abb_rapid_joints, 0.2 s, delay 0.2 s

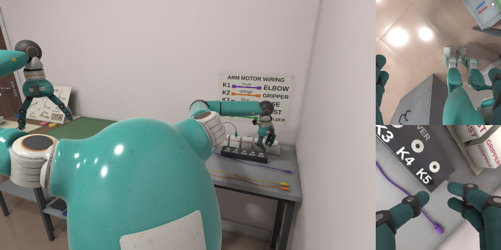R joints 92 37 110 105 -66 -83 -43, 247 -700 925, 17 -30 -94, 13 -94 32, 23, tips 0 -20 145, 12 20 147, -12 20 147. L joints 115 83 -61 112 -58 109 -27, 366 244 1179, 0 0 -100, 0 -100 0, 126, tips 0 75 145, 12 -74 147, -12 -74 147. Torso joints 461. Base. Camera -541 104 1453, 85 -39 -36, -42 -91 -1
T_ROB_R: MoveAbsJ [91.7,36.6,109.6,105.0,-66.3,-82.9,-42.7], vmax, fine, tool0;
T_ROB_R: g_MoveTo 22.7;
T_ROB_R: Set_thumb [0.0,-20.3,145.3];
T_ROB_R: Set_index [11.5,19.5,146.6];
T_ROB_R: Set_middle [-11.5,19.6,147.0];
T_ROB_L: MoveAbsJ [114.9,82.5,-60.7,112.4,-58.3,109.0,-26.5], vmax, fine, tool0;
T_ROB_L: g_MoveTo 126.1;
T_ROB_L: Set_thumb [0.0,75.1,145.4];
T_ROB_L: Set_index [11.5,-74.0,146.6];
T_ROB_L: Set_middle [-11.5,-74.0,146.5];
Set_torso [460.7];
Set_base [0.0,0.0,0.0];

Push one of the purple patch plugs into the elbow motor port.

T_ROB_R: MoveAbsJ [83.6,48.9,111.3,93.3,-72.3,-91.8,-58.0], vmax, fine, tool0;
T_ROB_R: g_MoveTo 22.9;
T_ROB_R: Set_index [11.5,19.2,146.5];
T_ROB_R: Set_middle [-11.5,19.6,147.1];
Set_base [-0.1,-0.2,0.0];
